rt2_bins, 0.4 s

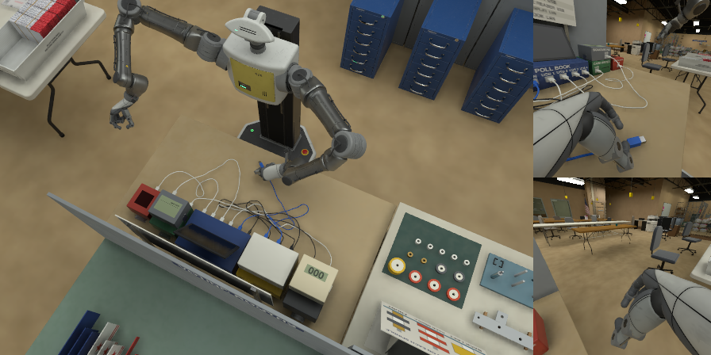R 555 -462 222, 46 26 -85, 50 -87 0, 10, tips 17 32 122, 18 70 123, 7 47 80, -11 43 71. L 375 164 34, -38 -52 -77, -80 60 0, 12, tips 16 -31 122, 18 -71 124, 7 -47 80, -11 -44 71. Base. Camera 1135 671 1838, -36 -23 -90, -45 89 -5

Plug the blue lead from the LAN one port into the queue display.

0 128 128 128 128 128 128 231 128 128 128 128 128 128 128 128 128 128 128 128 119 115 107 128 128 129 225 128 128 128 128 128 128 128 128 128 128 128 128 128 128 128
